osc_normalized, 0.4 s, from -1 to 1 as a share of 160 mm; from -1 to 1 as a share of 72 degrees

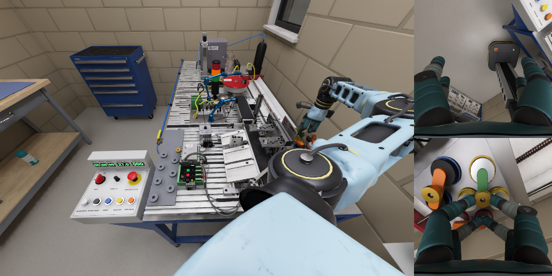R 112 -761 110, 0 0 -100, 26 -97 0, 18, tips 19 -17 130, 19 17 131, -19 5 126, -19 -6 126. L 379 299 305, 0 0 -100, 0 -100 0, 112, tips 19 66 131, 19 -66 131, -19 -66 131, -19 66 131. Base. Head -46 46. Camera 108 -60 570, 49 -50 -72, -72 -70 0

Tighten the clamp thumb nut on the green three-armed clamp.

[0.004, 0.061, -0.002, -0.004, -0.003, -0.406, 0.94, 0.000, 0.000, 0.000, 0.000, 0.000, 0.000, 0.000, 0.000, 0.000, 0.000, 0.000, 0.000, 0.000, 0.000, 0.000, 0.000, 0.000, 0.000, -1.00, 0.000, 0.000, 0.000, 0.000, 0.000, 0.000, 0.000, 0.000, 0.000, 0.000, 0.000, 0.000, 0.000, 0.000, 0.000, 0.000, 0.000]
